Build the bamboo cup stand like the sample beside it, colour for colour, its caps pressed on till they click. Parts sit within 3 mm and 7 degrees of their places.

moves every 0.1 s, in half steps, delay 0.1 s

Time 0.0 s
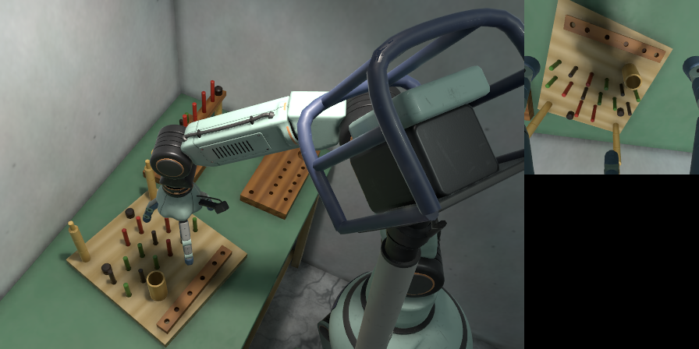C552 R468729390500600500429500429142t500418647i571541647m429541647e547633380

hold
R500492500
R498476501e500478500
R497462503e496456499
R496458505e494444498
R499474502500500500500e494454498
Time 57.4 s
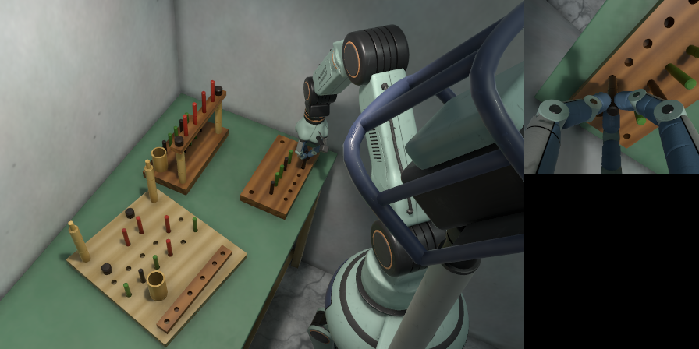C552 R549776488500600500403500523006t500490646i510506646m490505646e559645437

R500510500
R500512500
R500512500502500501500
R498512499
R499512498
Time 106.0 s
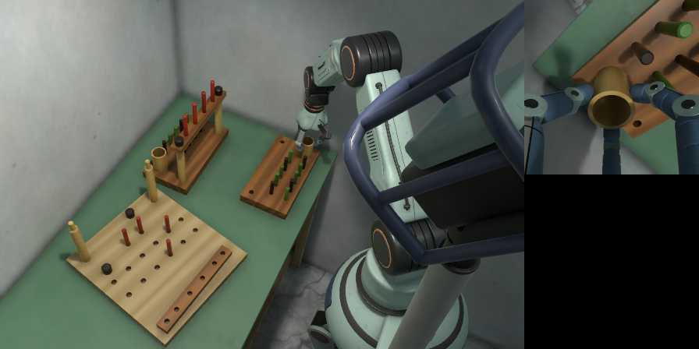C552 R551779502500600499401500510039t500472646i524514646m478513646e561653444

hold
Rt500506498i493497497m506495498
Rt500502499i497499499m502498499
Rt500499500i501501500m499501500
Rt500497500i503501500m498502500
Rt500495500i505502500m496503500
Rt500490500i509505500m490506500
Rt500493500i506504500m492505500
Rt500496500m494503500
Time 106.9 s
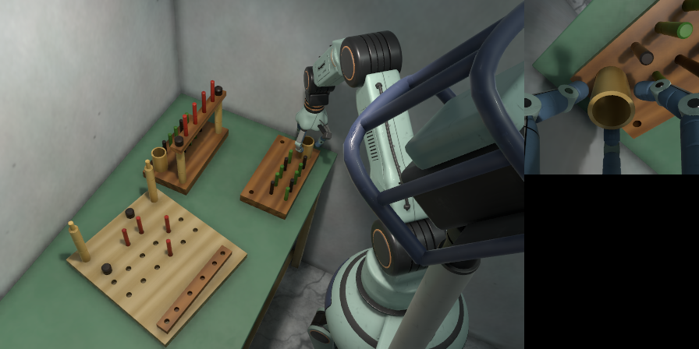C552 R551779502500600499401500510054t500464647i531518646m471517647e561653444

hold
hold
R500498500
R500486500
R499470498
R486452490
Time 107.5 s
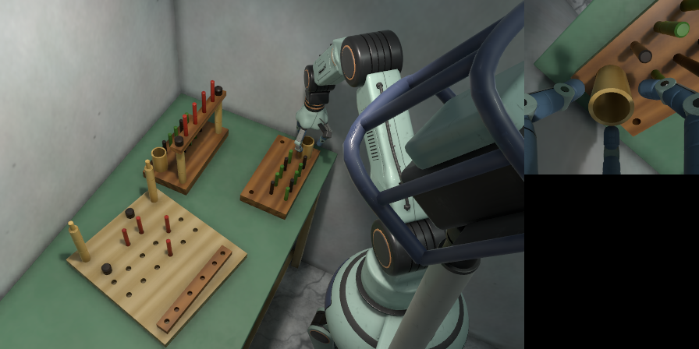C552 R551777502500600499401500510060t500462647i533519646m467519647e561653444

R468440481
R443440467
R423446455
R415456449
R412460450501500498500
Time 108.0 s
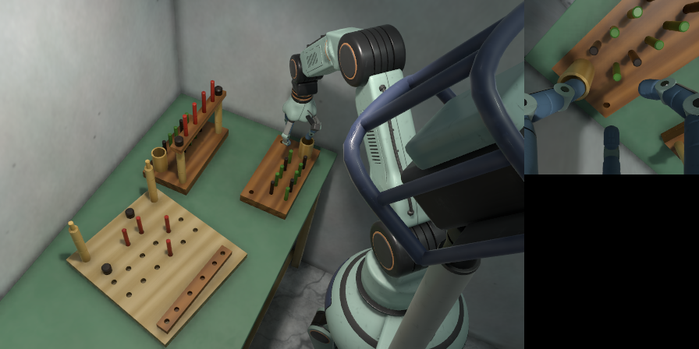C552 R535761492500600499401501510060t500462647i533519646m467519647e555641431

R411464448
R411464448
R411466448502500501500
R411466448502498501500
R411466448502498501500
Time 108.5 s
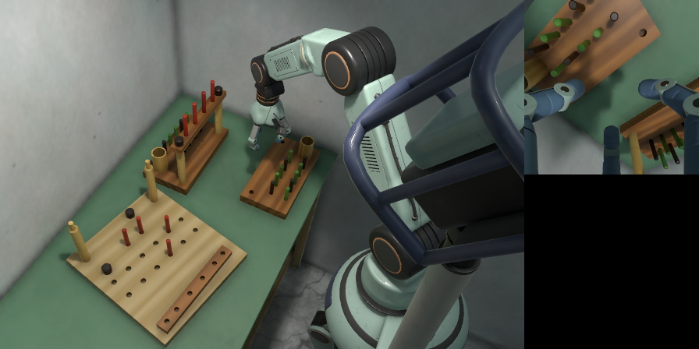C552 R513752479502600501401502510060t500462647i533519646m467519647e548637422

R409466447
R409466447502500501500
R409466447502498501500
R408468449
R408470451502498501500
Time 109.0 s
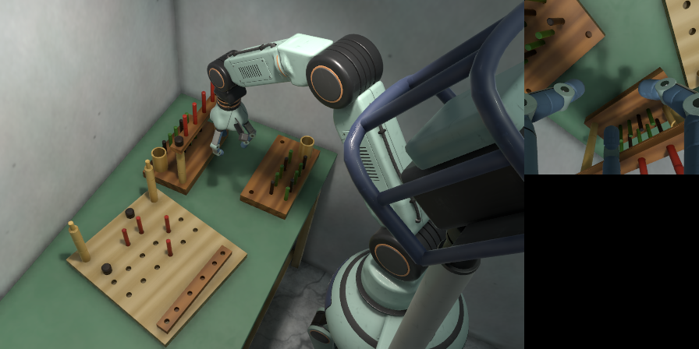C552 R486742464502600503400502509060t500462647i533519646m467519647e538636410

R407472455
R401476460
R397488469500500500500
R396502479502500501500
R394518487
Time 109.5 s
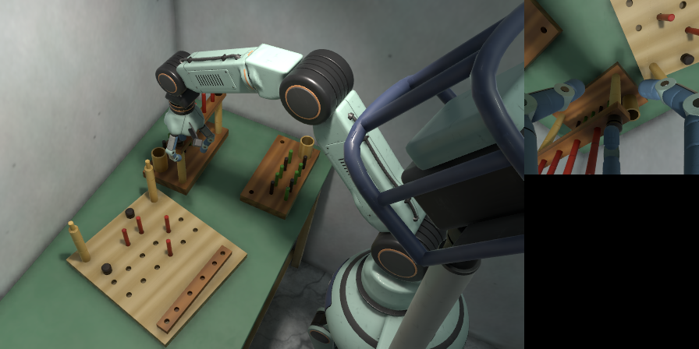C552 R459738454503600505400502508060t500462647i533519646m467519647e525644408

R400532493
R414546496
R431554501
R458548503
R483538501
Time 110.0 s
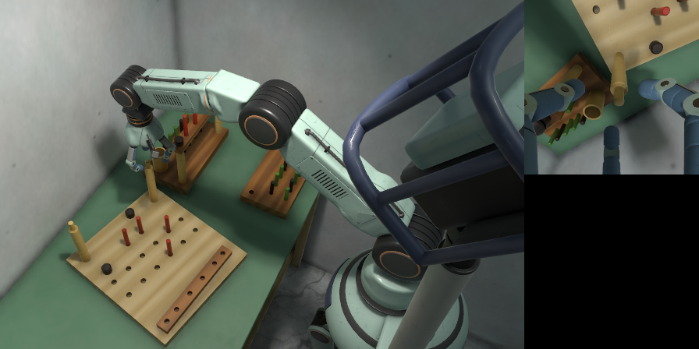C552 R438749453503600505400502508060t500462647i533519646m467519647e510664410

R496520501
hold
hold
hold
R502526501500498500500t500505500i496497500m505497500
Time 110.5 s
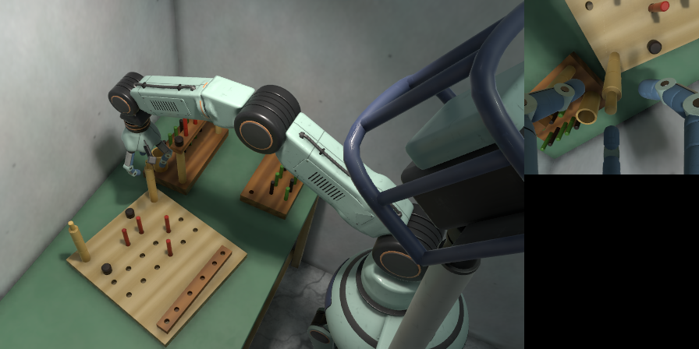C552 R437751453502600505400502508060t500462647i533519646m467519647e510665411

R502552501
R502554501t500505500
R499538502t500505500i496498500m505497500
R500520500t500505500i496498500m505498500
Rt500505500m505497500
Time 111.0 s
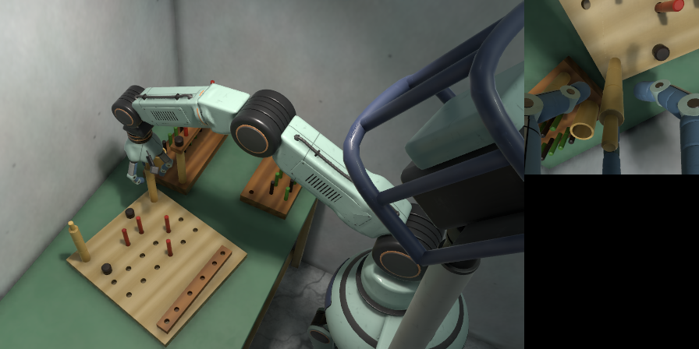C552 R438762454502600505400502507047t500468647i528516646m473516647e508669412

Rt500505500i496498500m505497500
R500500500t500505500i496498500m504497500
Rt500505500i496498500m505497500
Rt500505500i496498500m505497500
Rt500505500i496498500m505497500
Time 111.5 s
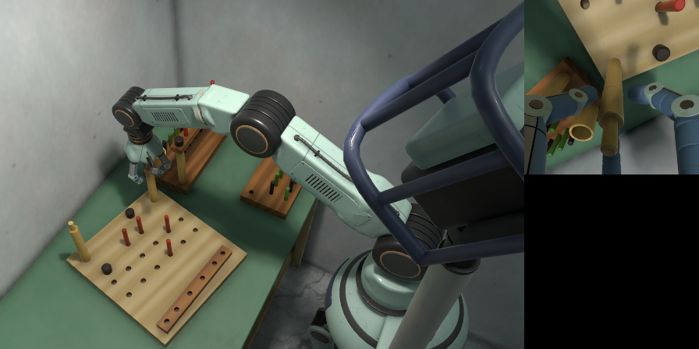C552 R438762453502600505400502507032t500477647i522513646m480511647e508670412

Rt500505500i496498500m505497500
Rt500505500i496498500m505497500
Rt500505500i496498500m505497500
Rt500505500i496497500m505497500
Rt500501500i499499500m502499499
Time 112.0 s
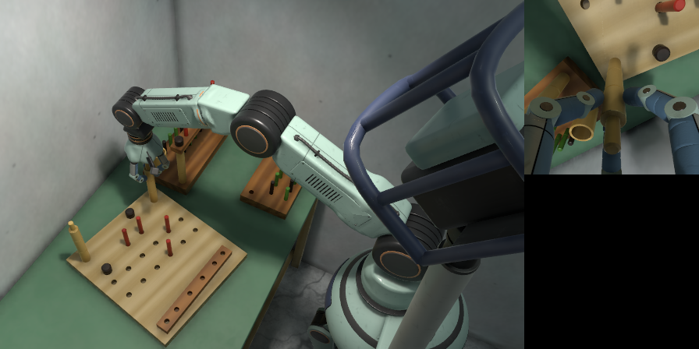C552 R438762453502600505400502507020t500483647i518511647m486508647e508670412

Rt500508496i490493495m512493493
Rt500516491i480488488m521488486
Rt500521487i474485482m526485480
Rt500520488m525486482
Rt500519489
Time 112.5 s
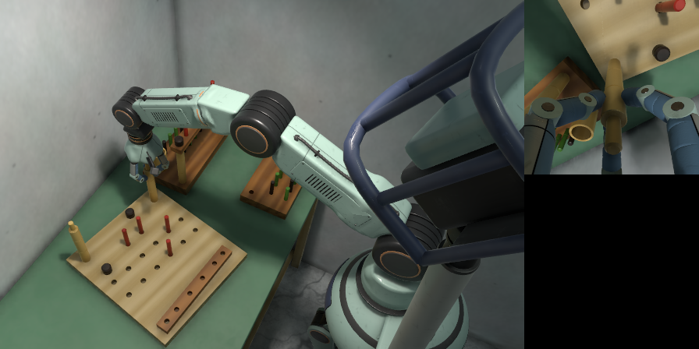C552 R438762453502600505400502507016t500485646i517510646m488507646e508670412

R500498500i475486484
R500486500
R502470501
R511450499
R526438497
R555434495
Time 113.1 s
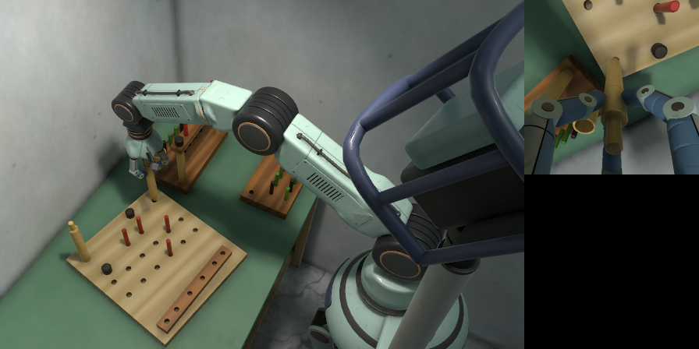C552 R439754453502600505400502507016t500485646i517510646m488507646e511663410

R580436496
R596442500
R602456508
R603472527
R601484547
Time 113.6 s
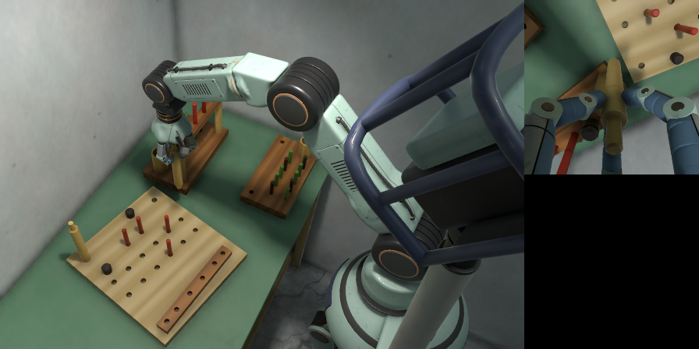C552 R462740454501600505400501507016t500485646i517510646m488507646e529641407

R595496562498502499500
R587502568
R584506572501502498500
R583508575
R582508577
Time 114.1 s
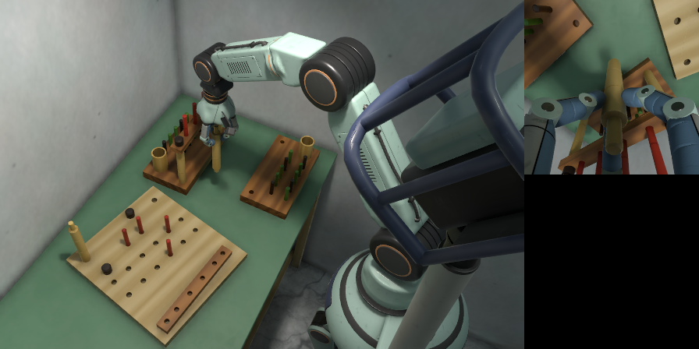C552 R487740471501600505400501509016t500485646i517510646m488507646e540637414

R582510577500502500500i474486483m523485483
R583510575
R583510575
R580510577
R580512577
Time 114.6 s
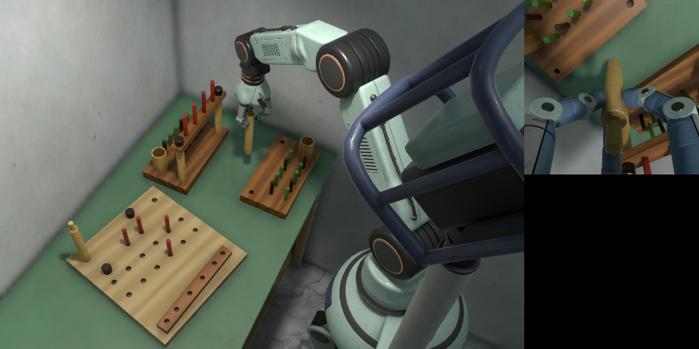C552 R509742492501600504400501509016t500485646i516510646m488507646e548640425

R581514575
R579520572
R573530566
R559538556
R536538535
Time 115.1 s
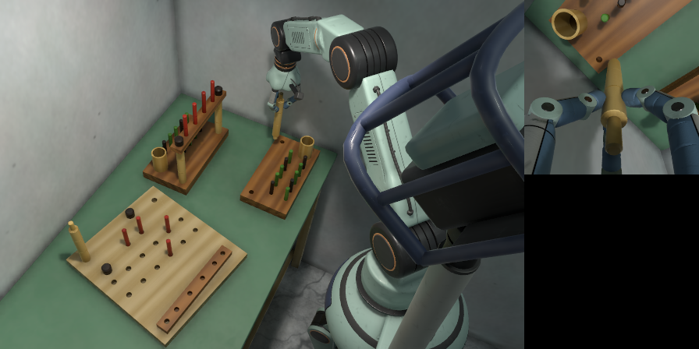C552 R530748512501600504400501509016t500485646i516510646m488507646e555647437

R515534515
R503518503
R500506500
hold
hold
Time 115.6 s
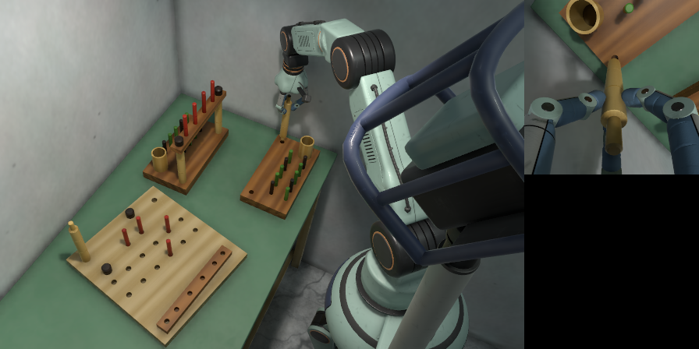C552 R533754515502600505400501509016t500485646i516510646m488507646e555650440

hold
R499502496
R500508494
R499510496
R501510498
R500512500
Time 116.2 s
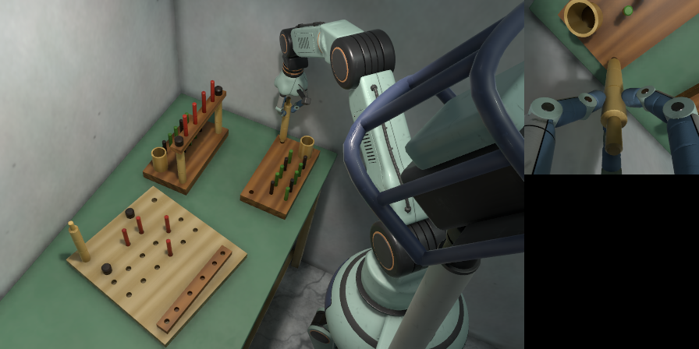C552 R533756514502600505400501509016t500485646i516510646m488507646e555650440

R500512500498502499500
R499512502
R501510504498500499500m524486484
R501510504
R501510504498500501500
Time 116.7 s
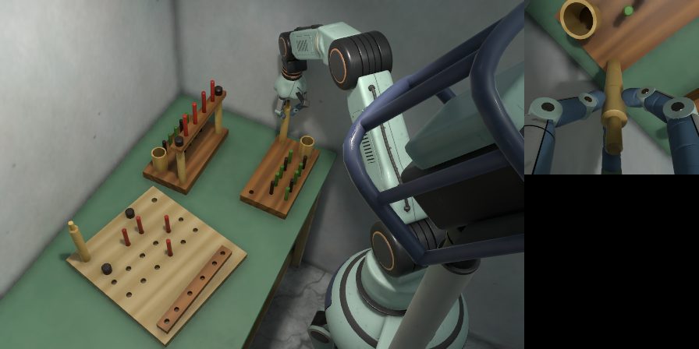C552 R533759515502600503401502510016t500485646i516510646m488507646e554653442

R499512502
R499510502498500499500
R499506502498500499500
hold
hold
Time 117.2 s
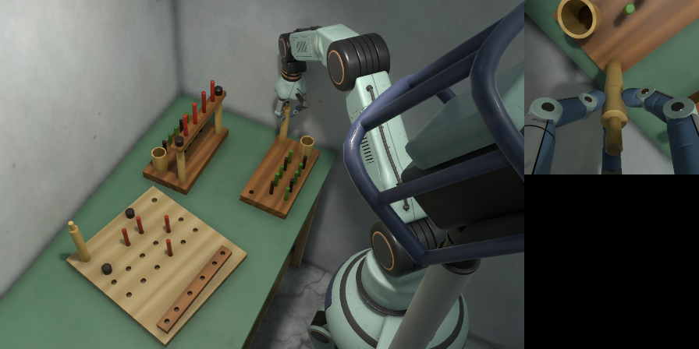C552 R533761515502600502401502510016t500485646i516510646m488507646e554655443

Rt500509496i486492493m513493493
Rt500501500i499500500m501500500
Rt500498500i502501500m498501500
Rt500496500i503502500m497502500
Rt500489500i509505500m489506500
Rt500484500i513507500m485509500
Rt500489500i508504500m489506500
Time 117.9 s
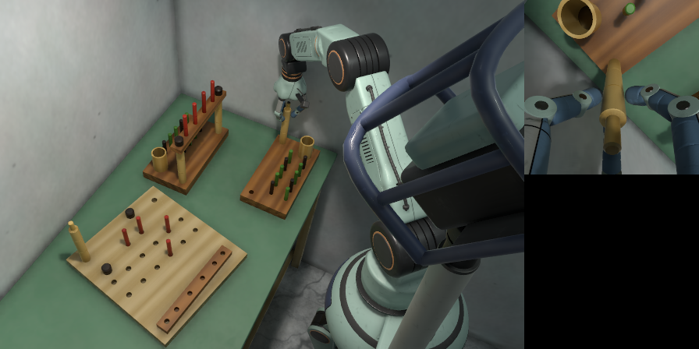C552 R533761515502600501401502510036t500474646i524515646m479512647e554655443

Ri502501500
hold
hold
R500492500
R500478500
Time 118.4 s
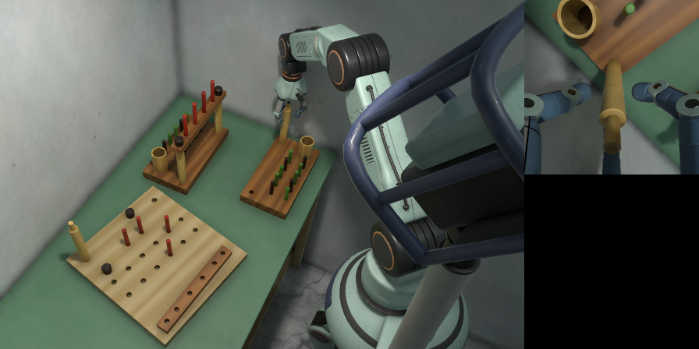C552 R533761515502600501401502510046t500469646i527516646m473515646e554655443

R500454500
R500430500
R493422490
R477430471
R456446450
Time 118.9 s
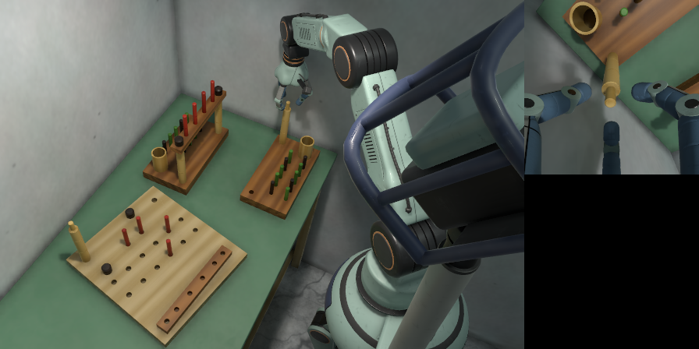C552 R531744512502600502401501510046t500469646i527516646m473515646e555646436

R435464436
R423480426
R417488425499498502500
R417494425499498504500
R417498425498498506500
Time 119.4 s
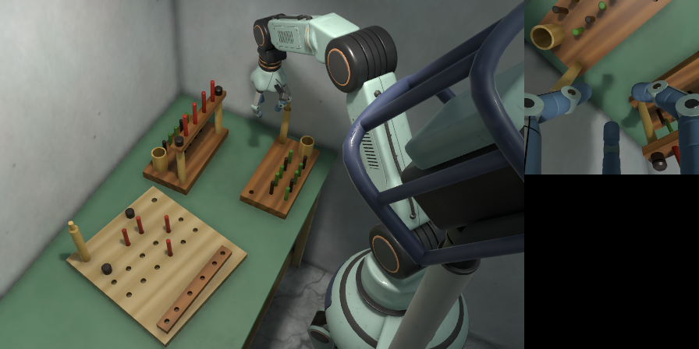C552 R513738495501600502400501509046t500469646i527516646m473515646e550639426

R417498425
R417498427498498506500
R417500425498498506500
R417500425498498506500
R417498425498496508500
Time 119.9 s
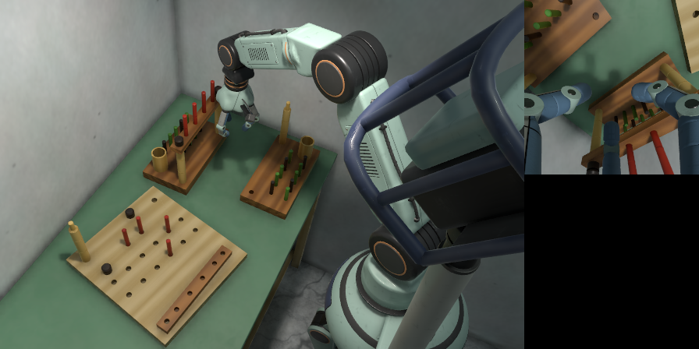C552 R488738473496600501400496507046t500469646i527516646m473515646e541636414

R417498427500496508500
R414500428500498508500
R414502428498498508500
R414502430498496508500
R413500432500496508500
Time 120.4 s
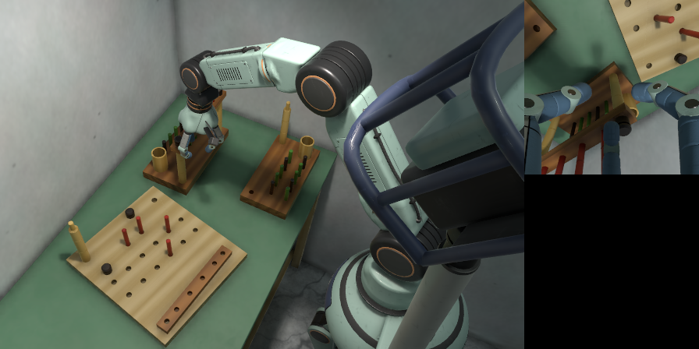C552 R465738453490599501401490504046t500469646i527516646m473515646e534637406

R411500431500498508500
R411502431500498508500
R411502433500496506500
R411504433500496506500
R411504433498498506500
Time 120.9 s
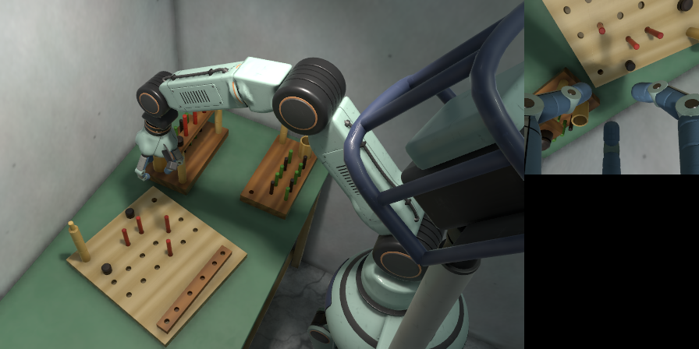C552 R443738436485599501401485502046t500469646i527516646m473515646e525641401

R409502431498498506500
R411502433500498506500
R411504433500498506500
R411508433
R411514433
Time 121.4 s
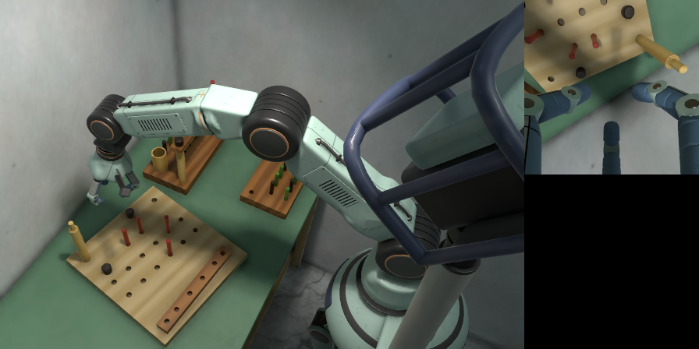C552 R416739416481598500402481500046t500469646i527516646m473515646e509655393

R416524439
R427536448
R448542464
R471538484
R489526495
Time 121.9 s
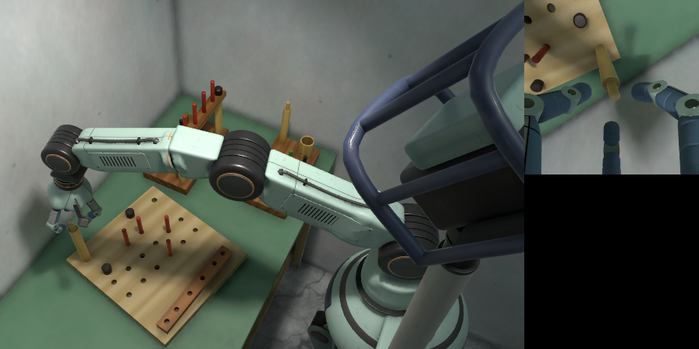C552 R400747404481598500402481500046t500469646i527516646m473515646e498674389

R498512499
R500502500499500502500
hold
hold
hold
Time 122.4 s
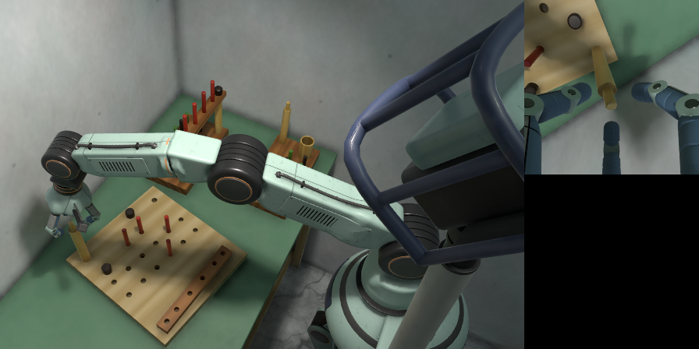C552 R400750404480598500402480500046t500469646i527516646m473515646e497676388

R500522500t500504500i496498500m504498500
R500544500
R500550500500498500500m504498500
R502542501t500504500i496498500m504498500
R502532501t500504500i497498500m504498500
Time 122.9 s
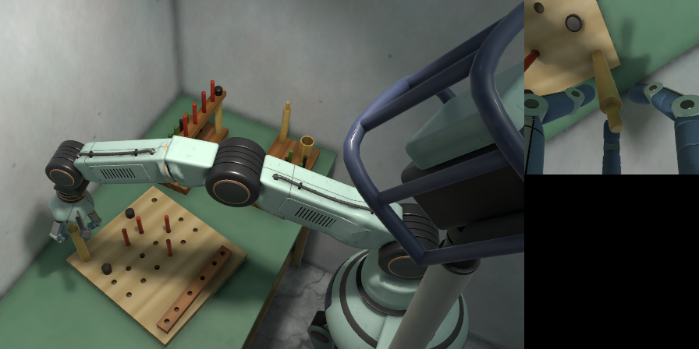C552 R400759404480598500402480500037t500473646i523513646m477513646e496679389

R500522500i497498500m504498500
R500512500t500504500i496498500m504498500
Rt500504500i496498500m504497500
R500502500i496498500m504497500
Rt500504500i496497500m504497500
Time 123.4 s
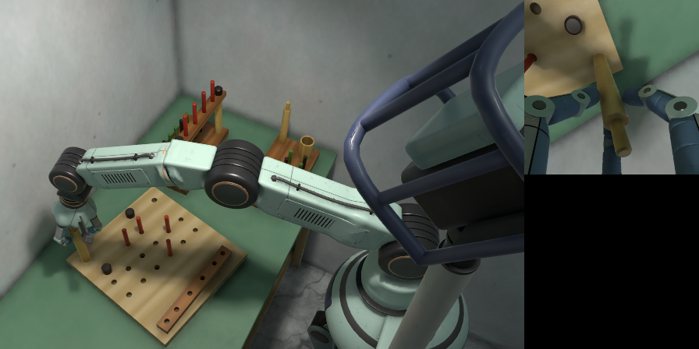C552 R400762404479598500402479500026t500479646i518511646m482510647e495681389

Rt500504500i496497500m504498500
Ri496497500m504498500
Rt500503499i495497498m505497498
Rt500510495i485491491m515491491
R500500500t500518490i477487484m524486483
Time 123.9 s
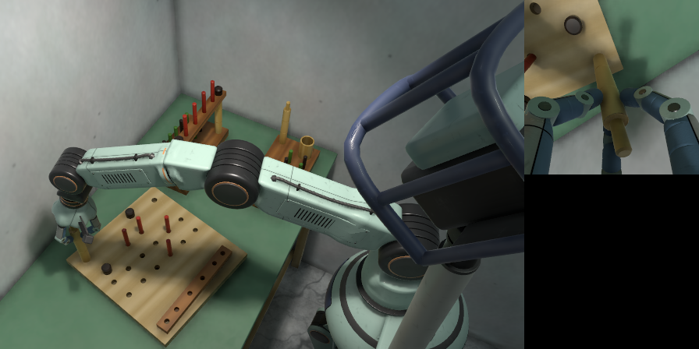C552 R400762404479598500402479500020t500482647i515509647m485508647e495681389

R500498500t500520489i475486482m526486482
R500486500
R502470501t500518490m525486483
R510454501i476487484
R525444501
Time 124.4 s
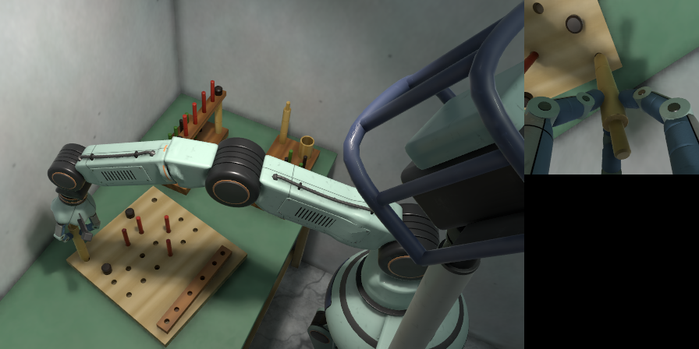C552 R400757404479598500402479500017t500483645i514508646m486508646e497677389

R554444501
R582448503
R600454506
R604462509
R603468519
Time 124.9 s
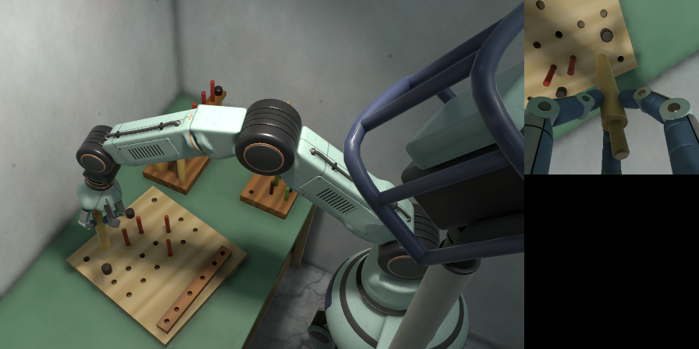C552 R422744405479598500402479500017t500483645i514508646m486508646e513649389

R601472531499498498500
R599476540499496496500
R595478548
R595482554501496498500
R594488556501496498500
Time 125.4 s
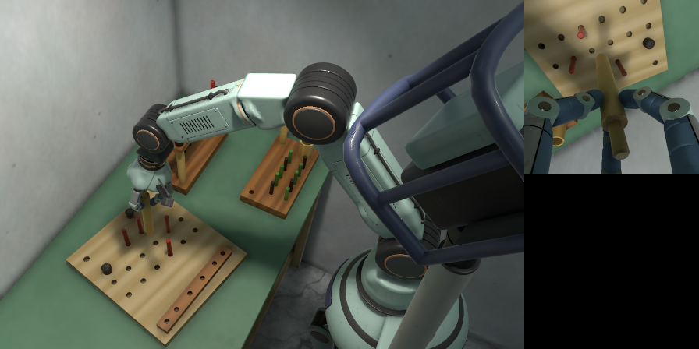C552 R448737416479598499402479497017t500483645i514508646m486508646e532633391

R593496560
R588504562499498496500
R585510566501496496500
R584514570501496496500
R584514570
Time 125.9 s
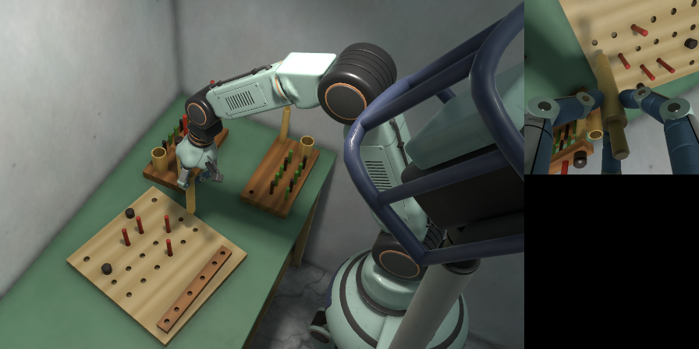C552 R473739434481598499402481494017t500483645i514508646m486508646e544627396

R584516570501498498500
R584516570501498498500
R582516569501498498500
R583520567
R579526566
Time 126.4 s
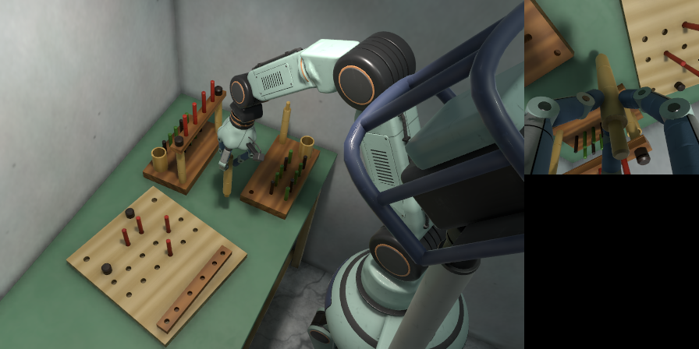C552 R495743452481598498402481492017t500483645i514508646m486508646e550626403

R570536559
R557542547
R536540529
R515534513
R503518503
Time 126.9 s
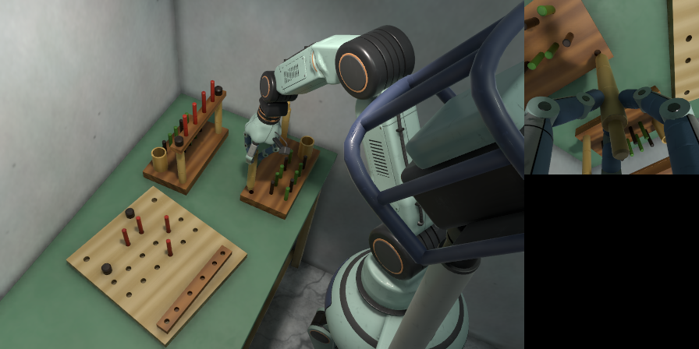C552 R508753463482598498402482492017t500483645i514508646m486508646e552629411

R502506501
hold
hold
hold
R500504500
R502508501
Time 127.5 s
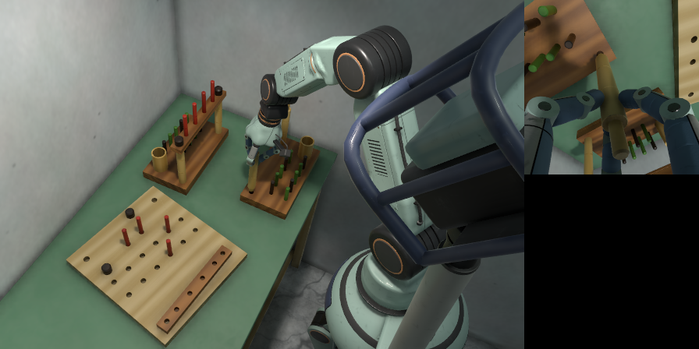C552 R508754463482598499402482492017t500483645i514508646m486508646e551630413

R502510501
R502512501
R500512500
R498512499
R499510498501500498500
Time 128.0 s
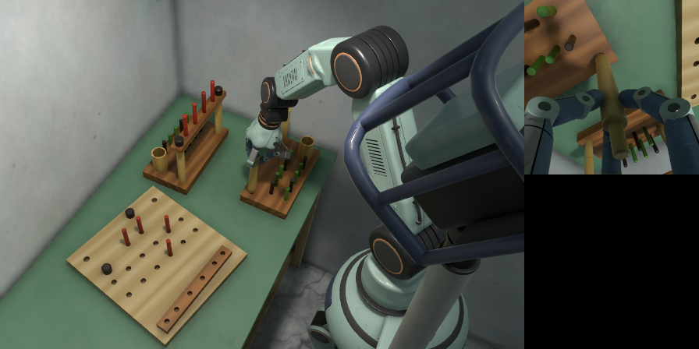C552 R509757463482598499402482492017t500483645i514508646m486508646e550632415

R499510498
R499510498
R498512499501500498500
R498512499
R498510499502498499500
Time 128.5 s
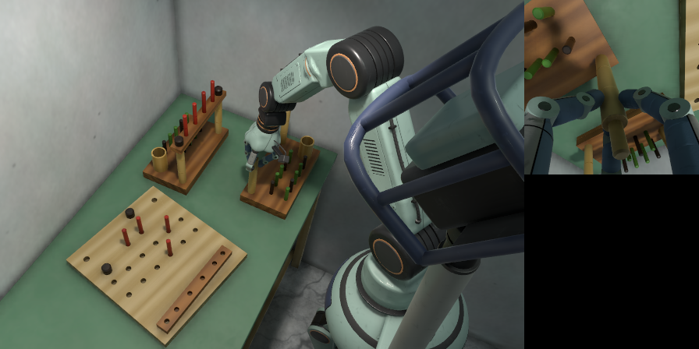C552 R508760463484599499402484492017t500483645i514508646m486508646e548633416

R499506498
R499502498500500500500
hold
hold
Rt500515492i481489488m521488486
Rt500506497i492496496m508495496
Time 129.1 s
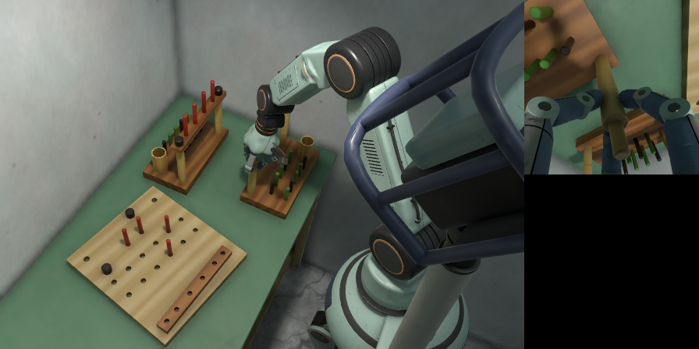C552 R508761463484599500402484492019t500482646i515509646m485508646e548633416

Rt500499500i501500500m499500500
Rt500497500i502501500m498502500
Rt500495500i504502500m496502500
Rt500483500i515508500m485509500
Rt500479501i519511500m481511500
Rt500485501i515509501m485509500
hold
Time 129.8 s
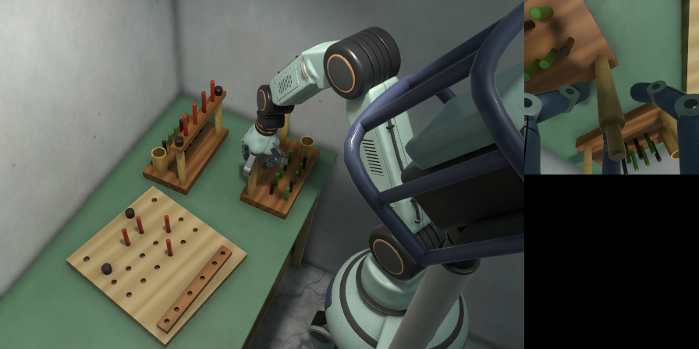C552 R508762463484599500402484492053t500464646i529517646m471516647e548633416

hold
R500498500
R500486500
R500470500
R500448500
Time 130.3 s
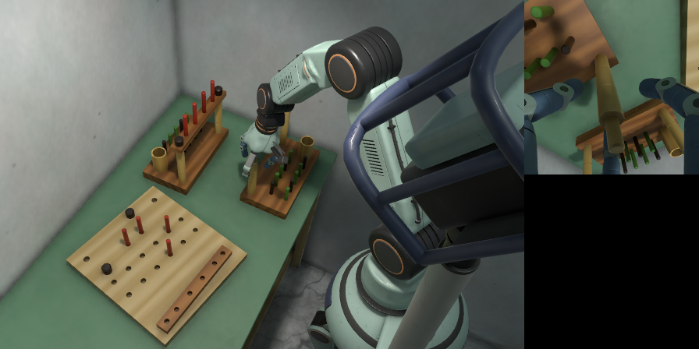C552 R508758463484599500402484492062t500461647i534520647m466519646e549632414

R500430500
R495436482
R489456459
R475486435500502500500
R464510415499504498500
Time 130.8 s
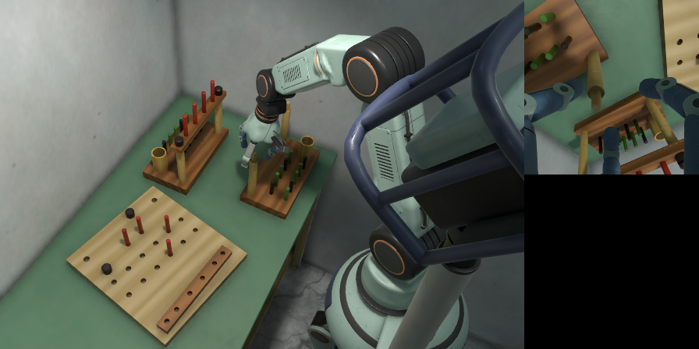C552 R505746454484599500402484492062t500461647i534520647m466519646e553625403

R456526406497512497500
R455536408497520495500
R456540413495526495500
R457542415496532493500
R460540422496534493500
